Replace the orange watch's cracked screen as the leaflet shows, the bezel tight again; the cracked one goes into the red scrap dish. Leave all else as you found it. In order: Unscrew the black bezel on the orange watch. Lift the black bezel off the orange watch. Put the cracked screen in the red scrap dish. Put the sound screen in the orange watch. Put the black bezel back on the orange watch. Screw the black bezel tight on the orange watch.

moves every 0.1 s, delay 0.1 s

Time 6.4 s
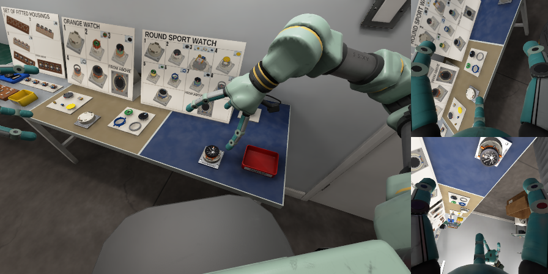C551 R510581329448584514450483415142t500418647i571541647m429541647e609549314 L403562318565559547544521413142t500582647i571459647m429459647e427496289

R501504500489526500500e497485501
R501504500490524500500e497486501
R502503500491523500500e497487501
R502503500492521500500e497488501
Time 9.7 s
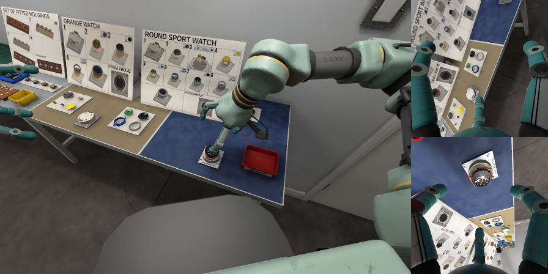C551 R511596330471594516409478466105t500436647i551530647m449530647e596538320 L403562319565559547544521413142t500582647i571459647m429459647e427496289

R491517497492494482500t500508500i490494500m510494500
R492516497492494484500t500508500i490494500m510494500
R494517497493495486500t500508500i491495500m509495500
R495520497494495488500t500508500i496498500m504498500
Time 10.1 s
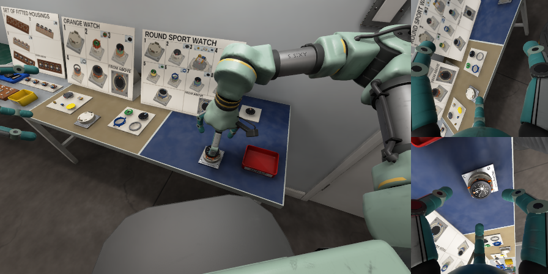C551 R509602329489599506408492461080t500446647i539523647m461523647e584536325 L403562318565559547544521413142t500582647i571459647m429459647e427496288

R496522497495496490500t500508500i496498500m504498500
R497523498496497493500t500503500i499499500m501499500
R499521498t500508499i487492497m513493497
R500517499t500503500i499499500m501499500
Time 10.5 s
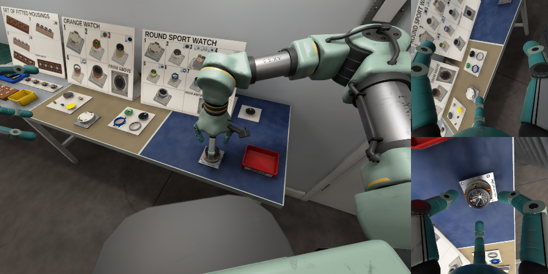C551 R508609328499600500409499458069t500454647i535520647m465520647e577539327 L403562318565559547544521413142t500582647i571459647m429459647e427496288

R500513499t500505500
Rt500503500
hold
hold
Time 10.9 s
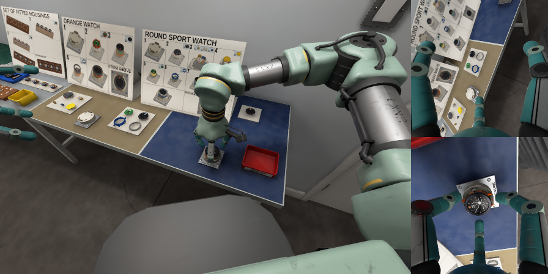C551 R508613328500600500409500457063t500460646i534519647m466519647e577541327 L403562318565559547544521413142t500582647i571459647m429459647e427496288

hold
R501499499
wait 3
Rt500505500i495497500m505497500
R502499499500499500500
hold
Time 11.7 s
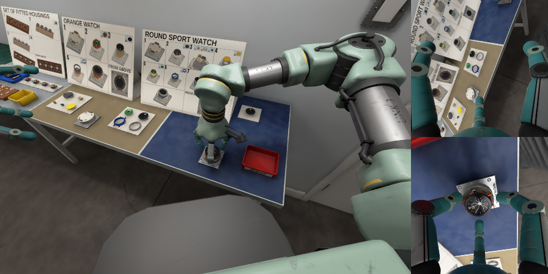C551 R508614328500600500410500457058t500463646i532518647m468518647e577541327 L403562318565559547544521413142t500582647i571459647m429459647e427496288

R502499499500500500500t500504500i495497500m505497500
Rt500504500i495497500m505497500
Rt500504500i495497500m505497500
Rt500504500i495497500m505497500
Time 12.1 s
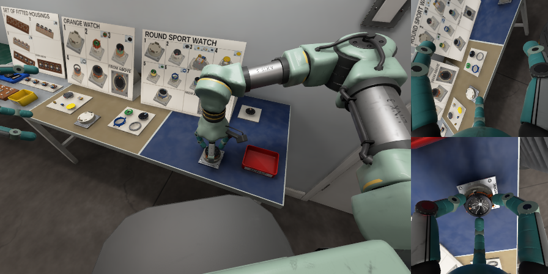C551 R508614328500600500410500457046t500468646i526515647m473515647e577541327 L403562318565559547544521413142t500582647i571459647m429459647e427496288

Rt500499500i495497500m501500500
Rt500503499i495497498m506497498
Rt500508497i490495495m511494495
Rt500512497i487493494m515492494
Rt500506499i495497498m507496498
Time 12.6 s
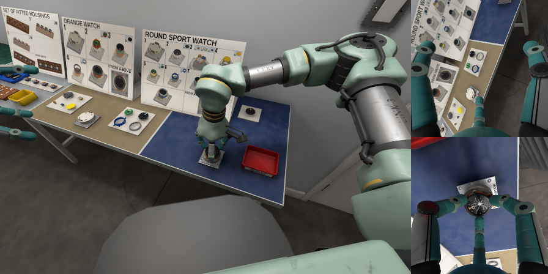C551 R508613328500600500410500457038t500471646i522513645m477513646e577541327 L403562318565559547544521413142t500582647i571459647m429459647e427496288

Ri495497499m505497499
Rt500501500i494497498m506496498
Rt500502499i493496497m507496497
R501501499500498500500t500503499i492496497m509495497
R501501499500487500500t500504498i491495496m510495496
R502501499500471500500t500505498i490494495m511494495
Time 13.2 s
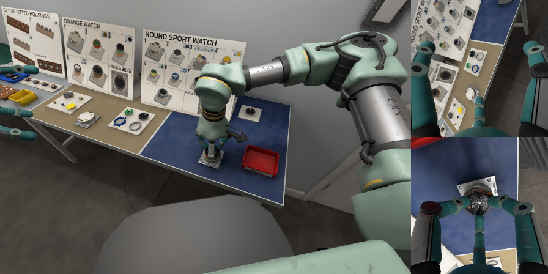C551 R508613328500600500410500456033t500474645i521512645m478512646e577540327 L403562319565559547544521413142t500582647i571459647m429459647e427496289

R502501499500452500500
R502501499500438500500
R502501499500428500500e496484498
R502501499500424500500
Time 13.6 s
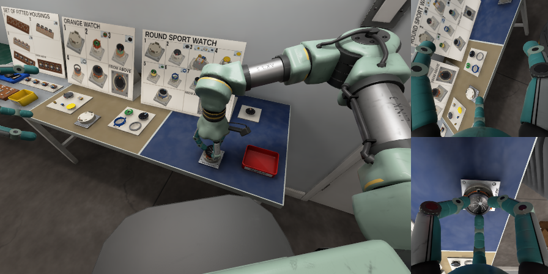C551 R508613328500600500441500420034t500474645i521512645m478512645e577537327 L403562319565559547544521413142t500582647i571459647m429459647e428496289

R501501499500422500500
R501501499500421500500
R501501500500421500500
R501501500500421500500
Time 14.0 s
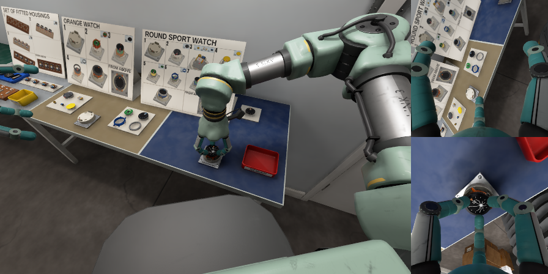C551 R508613328500600500518500402034t500474645i521511645m479512645e575532326 L403562319565559547544521413142t500582647i571459647m429459647e427496289

R500501500500421500500
R500501499500421500500
R500501499500421500500
R499501499500421501500
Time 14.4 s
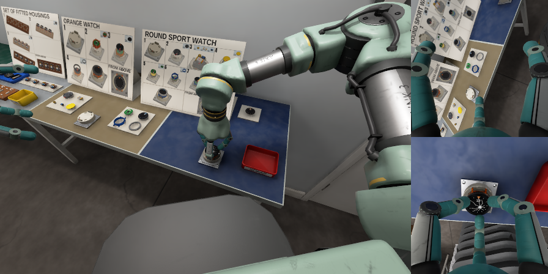C551 R509613328500600500585500447034t500474645i521511645m479512645e574529326 L403562319565559547544521413142t500582647i571459647m429459647e427496289

R499501499500420501500
R499501499500420500500e494491499
R499501499500420500500
R499501498500421500500
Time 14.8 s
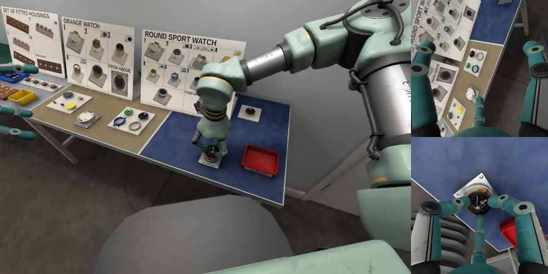C551 R509613329500600500596500527034t500474645i521512645m479512645e573525325 L403562318565559547544521413142t500582647i571459647m429459647e427496288

R499501498500421500500
R499501498499421500500
R499501498499421500500
R500501498499423500500
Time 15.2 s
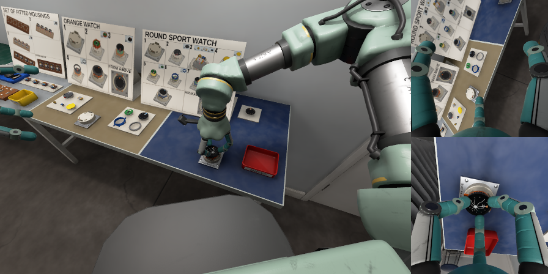C551 R508613329500600500545500589034t500474644i521512645m479513645e572523324 L403562318565559547544521413142t500582647i571459647m429459647e427496288

R500501497500430500500
R501501497500441500500
R501501497500460500500
hold
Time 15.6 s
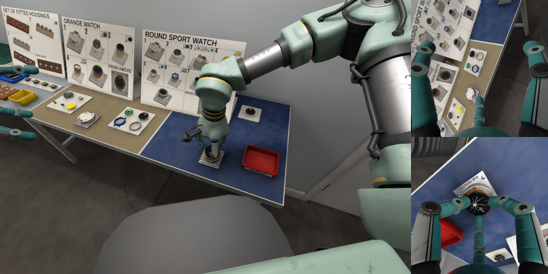C549 R505614334500600501476499597034t500474644i521512645m479512645e568523329 L400564324566559547543521412142t500582647i571459647m429459647e424497294

hold
hold
hold
hold
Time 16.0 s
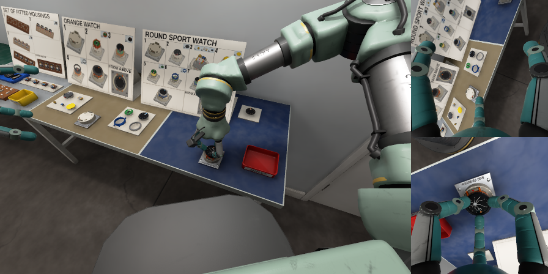C549 R505614334500600501464499593034t500474644i521512645m479512645e568523329 L400563324566559547543521412142t500582647i571459647m429459647e425497294

R501499499500500500500
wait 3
R501500498500499500500t500506498i489494495
R501501498499498500500t500503499i492496497m508496497
Rt500497501i501501500m500500499
R502500498499500500500t500492502i508505501m493504501
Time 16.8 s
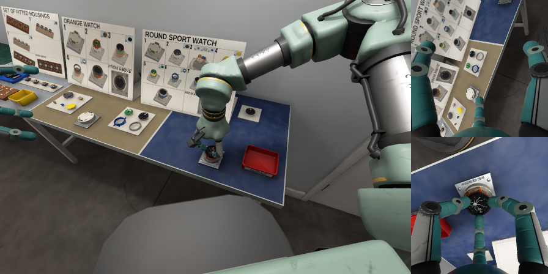C549 R505614334500600500463500593034t500474645i521512645m478512645e568523329 L400563324566559547543521412142t500582647i571459647m429459647e425497294

Rt500490502i510506501m491505501
R502500498500503500500t500489503i511506502m490506502
R501499499500514500500t500494501i505503501m494503501
R500498499501529500500t500499500i501501500m498501500
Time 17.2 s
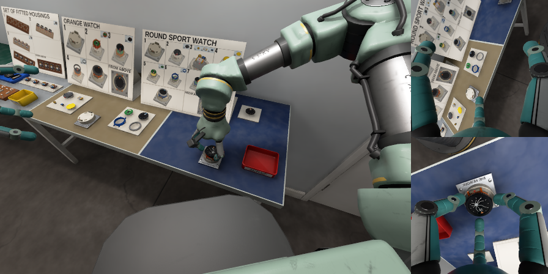C551 R508613328500600500465500594056t500464647i531518647m469518647e571522324 L403562318565559547544521413142t500582647i571459647m429459647e427496288

R500498499500547500500
R501499499500562500500i499499500m501500500
R502499499500571500500t500501500
R502499499500576500500
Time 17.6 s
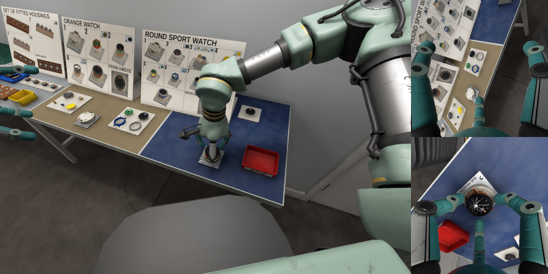C551 R508613328500600500521500598055t500464647i530518647m469518647e572524324 L403562318565559547544521413142t500582647i571459647m429459647e427496288

R501499499501577500500
R501499498500578500500
R501499498500578500500
R501499498500578500500e502508502
